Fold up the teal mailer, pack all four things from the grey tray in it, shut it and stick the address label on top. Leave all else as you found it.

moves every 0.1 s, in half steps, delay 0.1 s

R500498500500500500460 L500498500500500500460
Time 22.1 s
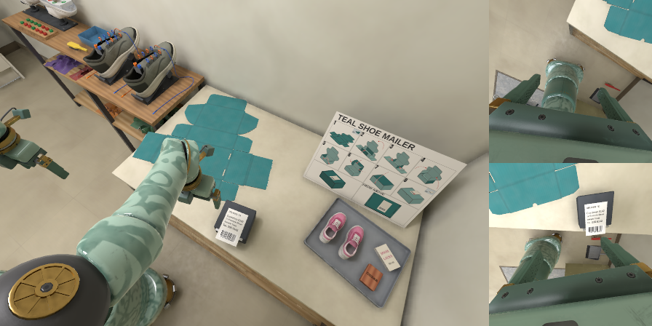C558 R468647307500600499596500472110e457556246 L360639328500600500596500471110e298585290

R479478508501500502460 L485478510499500498460
R449446521501500502460 L460444526500498496460
R427422530502498503465 L440422536500498496462
R421414532500498504500 L435416539498498497500
R419414533500498504500 L436414541498498497500
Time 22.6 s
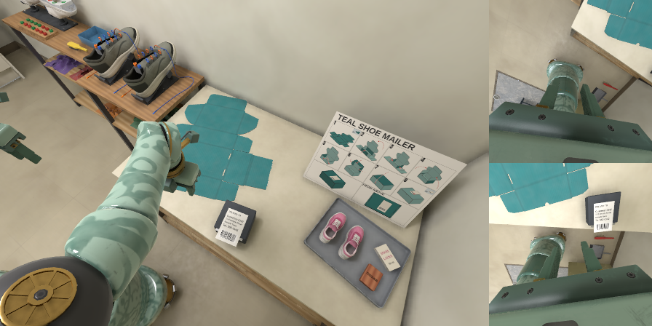C558 R455633312498600501596502472040e460552245 L350625334503600500596497472040e294586289

R421414532500498504500 L438414540498498497500e506498501
R428422529502498506500 L444422535499498498500e460490549
R438432525 L452434533499498498500e414478593
R441440523500500504500 L453442530499498498500e397464606
R438436525 L448438531496498498500e393444608
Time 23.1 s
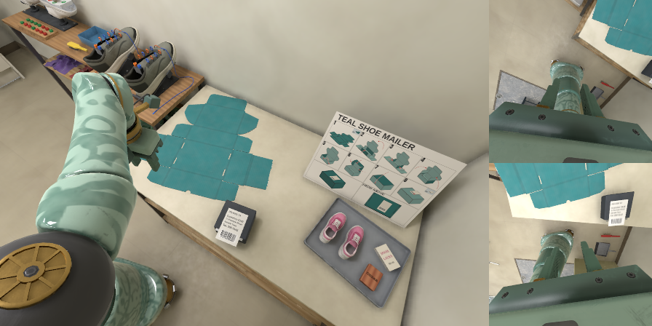C558 R439616318495600502596505473040e461548249 L338608342506600499596494474040e286584298

R428426529500498504500 L443424534496498498500e389422609
R422418531500498504500 L437416538497498495500e390406599
R421414532502498506500 L434414537497498495500e400400581
R419414530 L449434528e429422552
R419416530500498504500 L477468512e467460523
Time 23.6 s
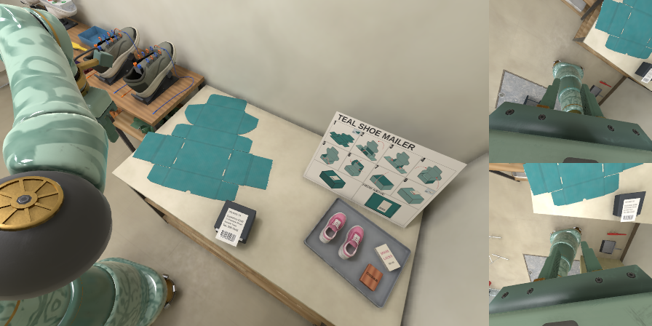C558 R420596326492600503596509475040e459544260 L323588352509600499596491475040e260565322

R440436521500498504500 L497492502497500499500
R473470510
R496494500
hold
hold
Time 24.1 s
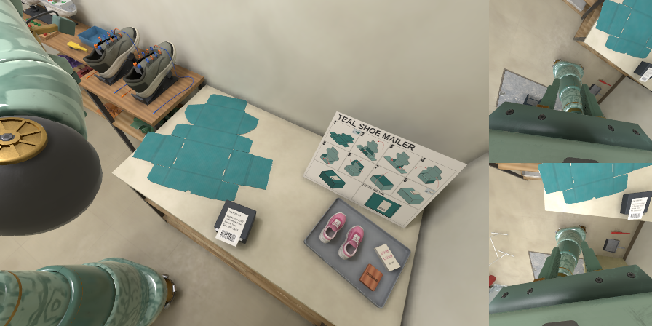C558 R411586330490599503596510475040e457540270 L322586353510599497596490475040e256560326

B501498500
B504492500
B509483499
B513475499
B517467498
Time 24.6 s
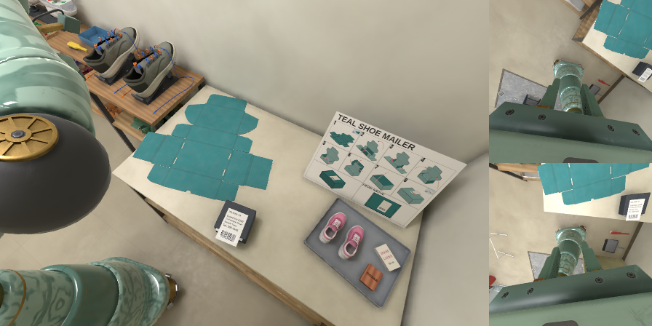C558 R415586330490599503596510475040e460540270 L326586353510599497596489475040e259560326

B520461498
B523455498
B525451498
B527448497
B528445497
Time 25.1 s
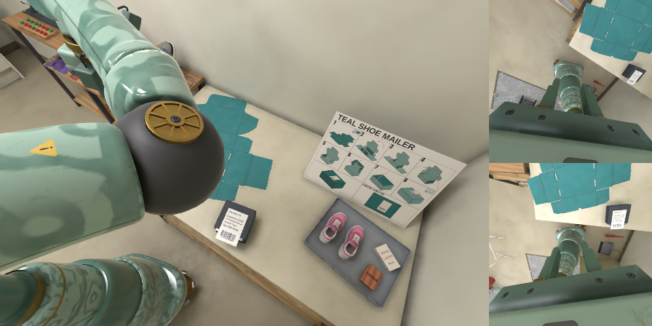C558 R441586334490599503596510475040e484540274 L352586358510599497596490474040e283560331

B528444497
B527446498
B526449498
B524453498
B522457498
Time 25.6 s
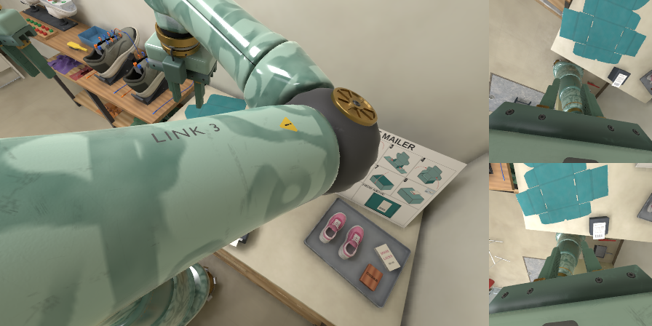C558 R473586339490599503596511474040e515540278 L385586363510599497596490473040e315560337

B519463498
B516470498
B511478499
B507487500
hold
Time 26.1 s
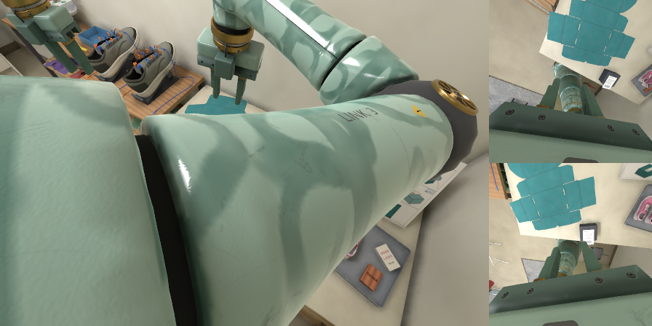C558 R492587342490599503596511473040e535540280 L404586367509600497596490473040e335560341

hold
hold
hold
hold
hold
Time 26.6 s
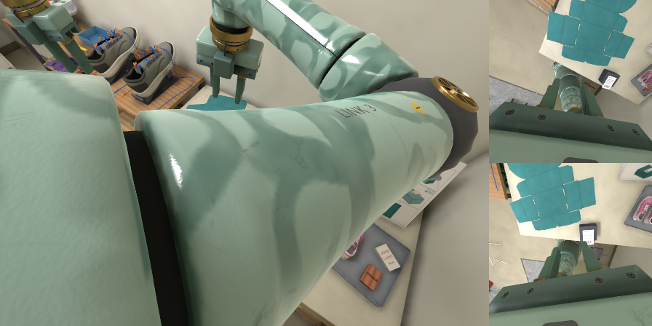C558 R491586342490599503596510473040e536540281 L403586367510599497596490473040e337560341

hold
hold
hold
R500504500 L500502500e493496504
R502510499 L502510499e486490511
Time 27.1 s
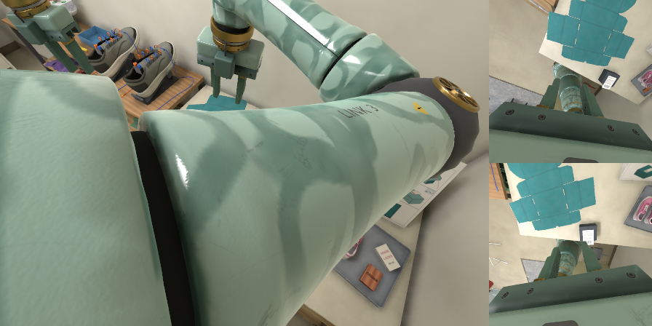C558 R492586342490599503596510473040e536540281 L403586367510599497596490473040e337560341

R500516500e506504501 L500516500e481488515
R499522498e507506503 L497524499e483494514
R500528500e506516501 L497528499e484504512
R499536498e504528502 L499536498e487512513
R500542500e504534502 L502542499e489518512
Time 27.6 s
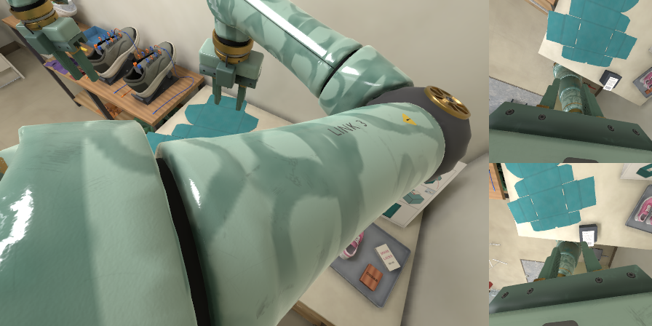C558 R492592342490599503596510473040e537542281 L403592367510599497596490473040e333559344

R500546500e503538501 L502548499e489524509
R500554500e503542501 L500552500e492528505
R499550498e503540501 L497550499e492530505
R499546498e503540501 L499544498e494530506
R500542500e503538501 L501542497e494530506
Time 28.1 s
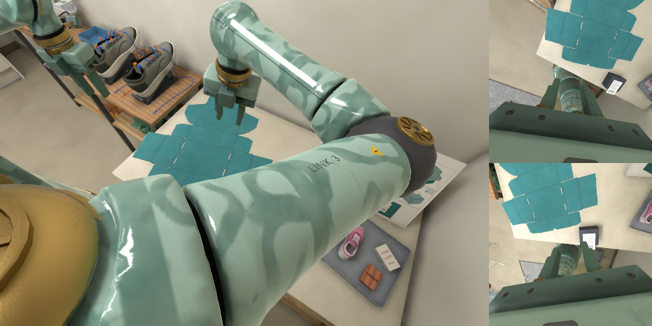C558 R492605342490599503596511473040e538552281 L403605367510599497596490473040e330565346

R500540500e503536501 L500540500e496530505
R502538499e504534502 L500538500e497530507
R500540500e504538502 L500540500e497532507
R500544500e502540503 L500544500e497534507
R500542500e502540503 L500542500e497534507
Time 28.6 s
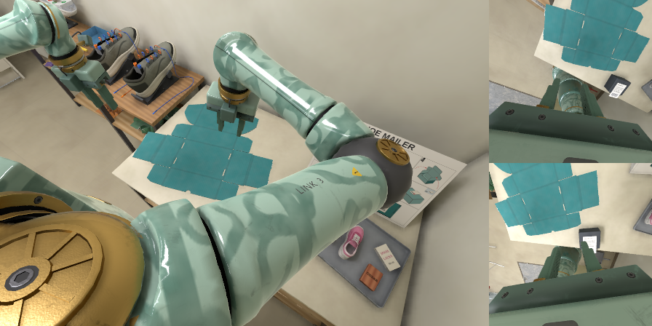C558 R492616342490599503596511473040e538562282 L403616367510599497596490473040e329573348

R500542500e504540502 L499542498e497534507
R499540498e504540502 L499540498e497534507
R499544498e504542502 L499544498e497536507
R499544498e504542502 L500544500e497538507
R500546500e504542502 L500546500e497538507
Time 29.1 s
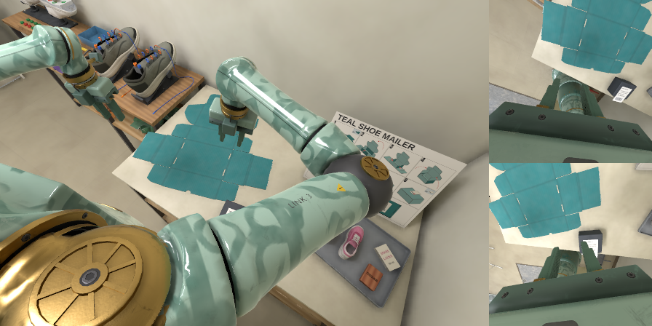C558 R492628342490599503596511473040e539573282 L403628367510599497596490473040e328582350

R500544500e504542502 L500544500e497536507
R500542500e504540502 L500542500e497536507
R500540500e505540504 L499540498e498536508
R500544500e505542504 L499544498e498538508
R499544498e505544504 L500544500e498540508
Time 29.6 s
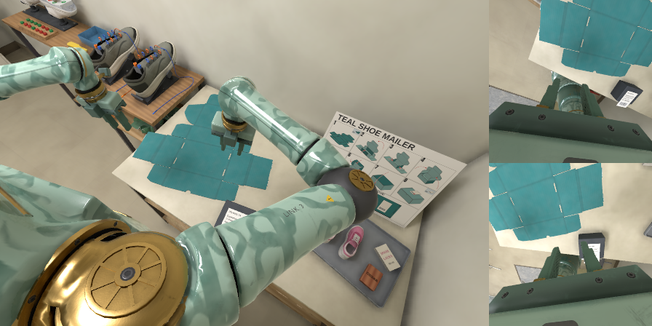C558 R492639342490599503596511473040e540584283 L403639367510599497596490473040e328592351

R499544498e505544504 L500544500e498540508
R502546499e505544504 L499546498e498540508
R502544499e505544504 L499544498e498540508
R500544500e506542506 L500544500e499538510
R497544499e504544507 L500544500e499540510
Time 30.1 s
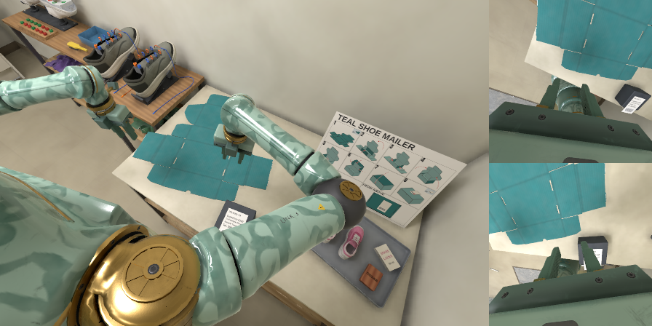C558 R492651342490599503596511473040e542595284 L403651367510599497596490473040e327602353

R499546498e504544507 L500546500e499540510
R500544500e506542506 L499544498e499538510
R500542500e506542506 L499542498e499538510
R500542500e506542506 L499542498498500501500e499538510
R500540500e506540506 L500540500e499538510
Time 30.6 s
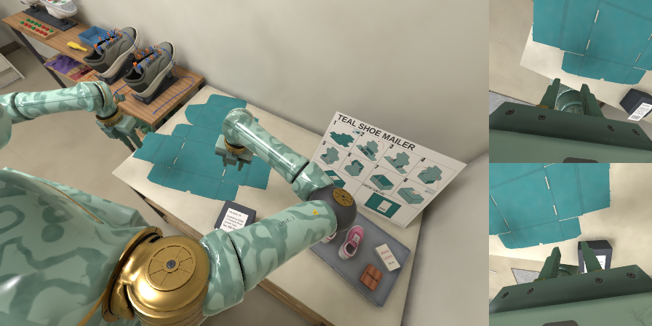C558 R492663342490599503596511473040e543606286 L403663367510599497596490473040e326613356

R499542498e506542506 L502542499e499538510
R499538498e506540506 L502540499e498536511
R502538499e507538507 L499538498e498534511
R502540499e507538507 L499538498e496534512
R499544498e507542507 L499542498e496536512
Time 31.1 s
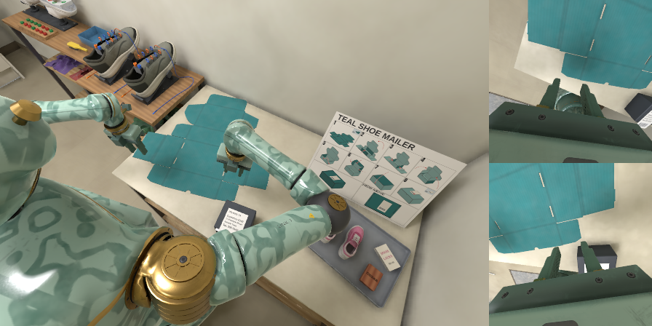C558 R492674342490599503596511473040e545617287 L403674367509600496596490473040e326622359

R500542500e507542507 L500542500e498538511
R500538500e507538507 L500540500e498536511
R500534500e508536509 L500534500e497530514
R499528498e509534511 L500526500502500499500e496526517
R499520498e507524507 L499520498e498520511
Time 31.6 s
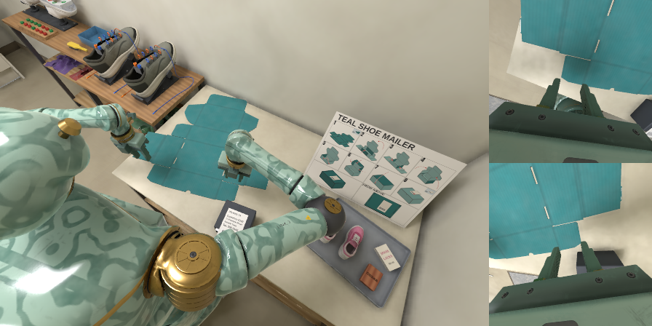C558 R492685342490599503596511473040e548629289 L403684367510599497596490473040e326632363

R499512498e505512504 L499514498e499510506
Le499500503
hold
hold
hold
R500508500 L501508497e500498504
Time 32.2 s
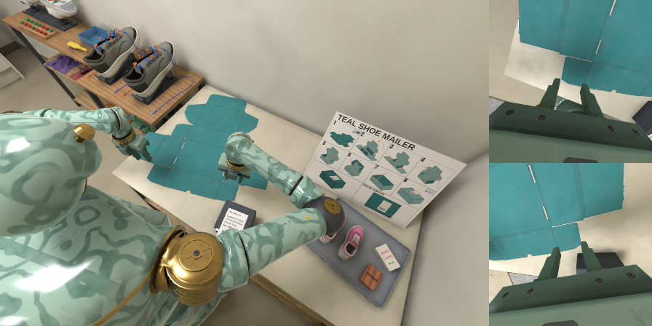C558 R492686342490599503596511473040e548630290 L403686367510599497596490473040e325633364

R500524500e504514507 L501522497e500502512
R500542500e508526509 L500540500498500501500e501516516
R501550502e509536511 L499550503e501528516
R500550500e508540509 L499550503e499530517
R499542498e509538511 L499544498e499528517
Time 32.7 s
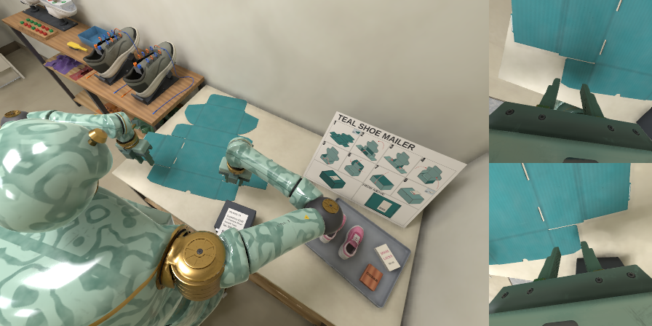C558 R492695342490599503596511473040e550637292 L403695367509599496596490473040e326638368

R499530498e509534511 L499530498e499524517
R500510500502500499500e506516506 L499510498502500499500e498508511
hold
hold
hold
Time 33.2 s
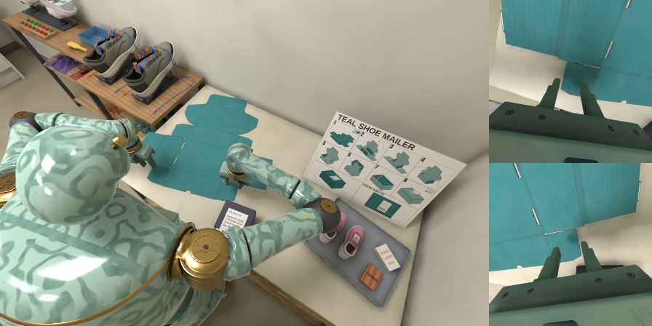C558 R492700342490599504596510473040e551641293 L403700367510599497596490473040e325640370

hold
R496534486498498501500 L504532495
R493560474 L505558490
R493560478 L504558491
R493540493 L505538497
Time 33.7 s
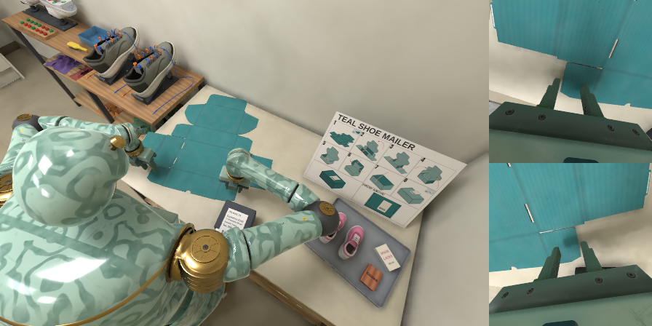C558 R491708339490599502596511474040e551646291 L404707365510599497596490473040e326646369

R488520500 L510518496
R483510504 L516508495
R483506504 L516504495
R483500504 L512496497
R489492502 L506490498
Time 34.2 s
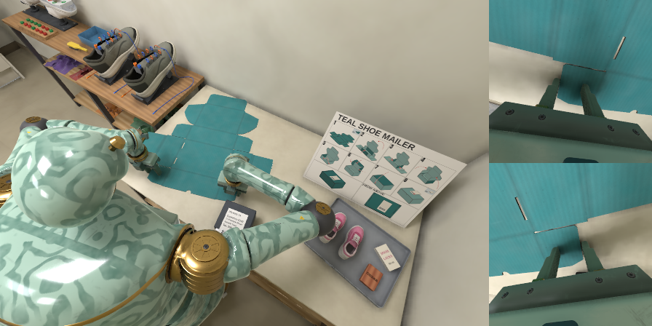C558 R489710338492600502596508474042e550647294 L406710365508600498596491473042e329647370

R488482503 L508480497
R485464502 L513464494
R477452505 L519452493
R465446508500500504507 L531446490498500497507
R453444511502500506490 L544446486498500494490
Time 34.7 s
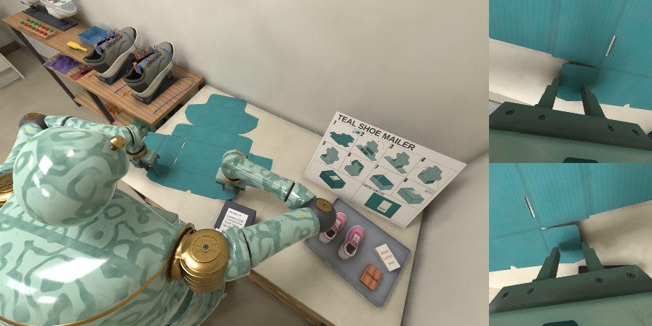C558 R488704339492600502596508473043e550644295 L407703365508600498596492473043e330643372

R440450514503498512500 L558452482497502488500
R429462519505498523484 L568462480493502478484
R423484521507498533500 L576482478490500469500
R420502520509500540493 L580502477488500463493
R425526520511500540500 L574526479489500460500
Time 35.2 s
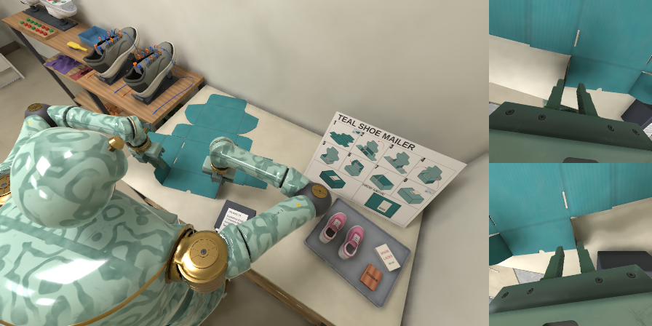C558 R473691343478597505594522474019e546641304 L422690360521598494594478474019e339640376

R434542516510500538500 L564542481490500462500
R451556512509500532500 L547556484490500469500
R465554508509500525500 L535554487493500474500
R479556504505500516500 L521554492495500484500
R489542502 L511542495
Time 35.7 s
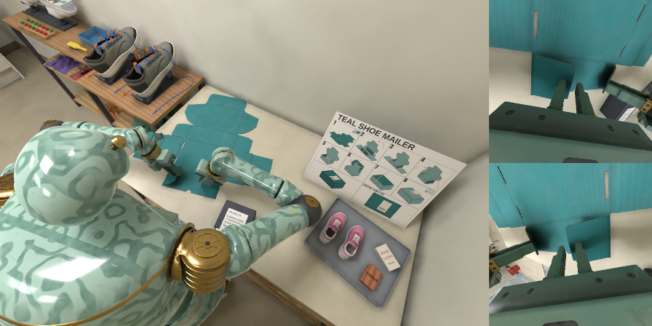C558 R460701347454588512585547477020e544655300 L434701357545588487585453476020e337655372

R503484501 L498486501
R517424496501500497536 L484424505501500502535
R538400497498500489500 L464400518504500510500
R562410496495500482500 L444412528506500517500
R592442499492500477500 L422442545505500523500
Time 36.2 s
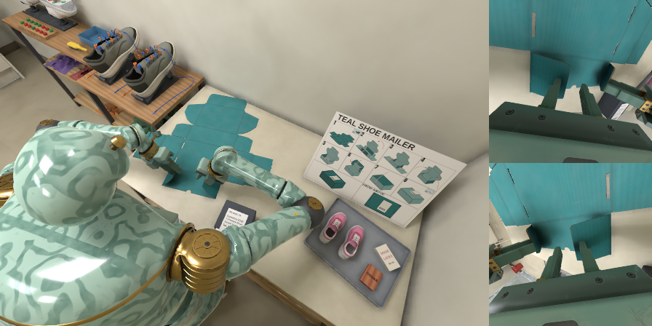C558 R464691347456589512586546477055e547646299 L431691359544589487586454476055e334645373

R612472500493500474500 L406470557507500526500
R621494504493500474500 L400492566507500526500
R622504510493500474500 L400504571507502526500
R619518519492500472500 L407518578506502527500
R615532528492500472500 L416530584507500526500
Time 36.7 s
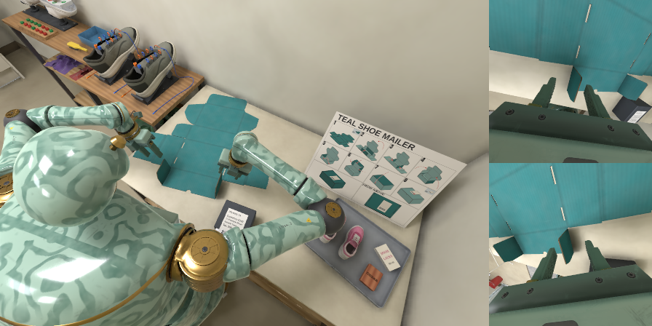C558 R493687348476597507594525475055e553637291 L407686375524597493593475473055e322636368

R611542536492500477500 L425542588506500525500
R606546539495500482500 L430548587506500520500
R600548541498500489500 L437546587
R591544539 L442542580
R559528526 L462528552
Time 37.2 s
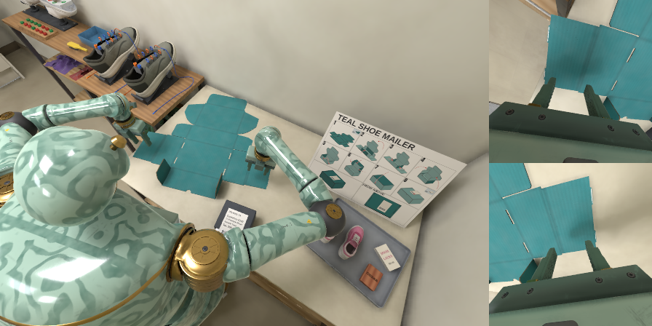C558 R517697357490600502596510474055e552639291 L391696395509600497596491472055e320638367

R526512512501500497500 L482512523
hold
hold
hold
R499530506 L503528505
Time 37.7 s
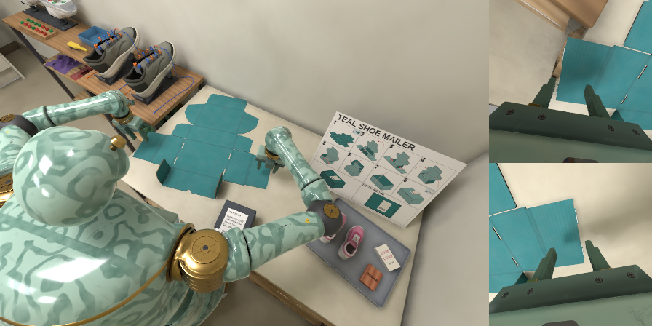C558 R525700360491600502596509474055e552641292 L386700402509600497596491472055e319639366

R499556510 L505554508
R498558508 L506558506
R496538505 L506538501
R488518500 L511516495
R482510502 L515504493
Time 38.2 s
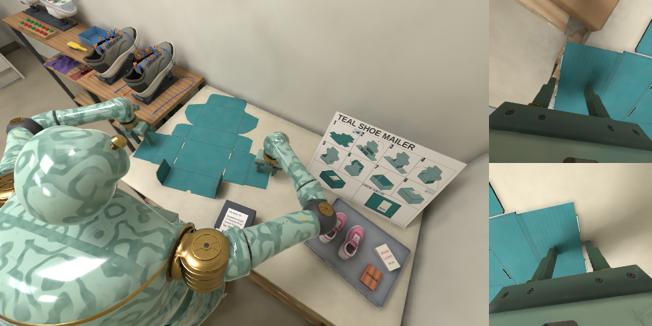C558 R525710362492600502596508474056e550646293 L387710403509600497596491472055e322644367

R482506502 L512498497
R484498501 L507492500
R488490500 L506484501
R491478501 L506472498
R488458503 L512458497
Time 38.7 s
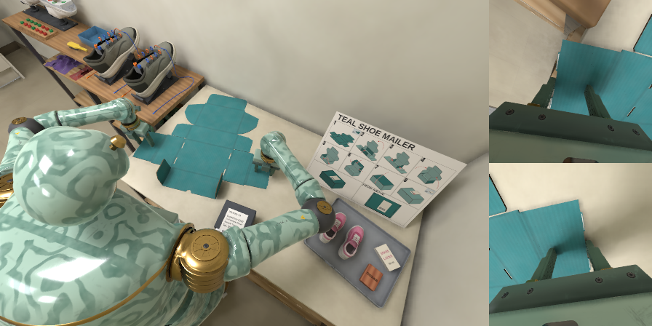C558 R523710362493600501596507474057e550646295 L389709403508600497596492473056e323644367

R480444506 L520446494
R466436510 L534438490
R454436513 L545436488
R440442517 L559442484
R431454518 L566454481
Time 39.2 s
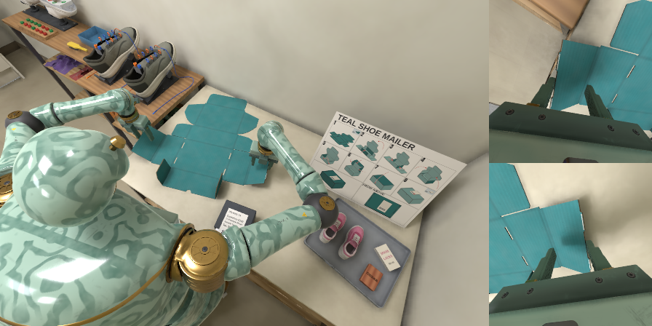C558 R518696364493600501596507473058e550640297 L393696401507600498596493473057e325638370

R425468520 L571466478
R429474522500500504484 L569472485499500498485
R464468540 L545468519
R505462561 L521462560
R519476583 L523476585501500497500
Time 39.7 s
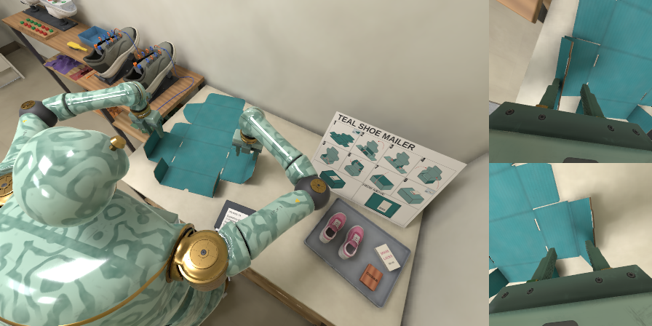C558 R504686372492600501596508474055e543634310 L409685401508600497596492473040e339632377

R514502593501500502500 L538502590501500497500
R509528596 L543528586
R505544587 L539544580
R503568557503500501500 L524568553
R501582528 L512582526503500498500
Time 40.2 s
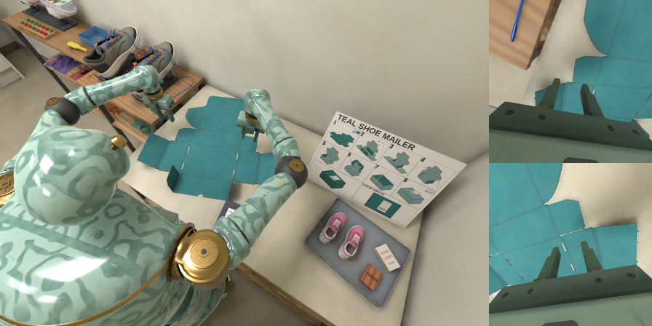C558 R508689393490599501596510473041e531637323 L418688421509600496596490473040e354635380

R501562509 L503562508
R501526502 L499526503
R499504498
hold
hold
